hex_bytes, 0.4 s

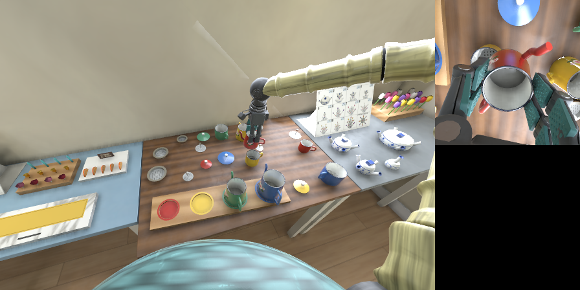R 169 525 589, 1 100 1, -3 -1 100, 59. Base. Camera 1489, 0 71 70, 100 0 0

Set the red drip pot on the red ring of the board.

BB35377F88027F7A728F2800800800
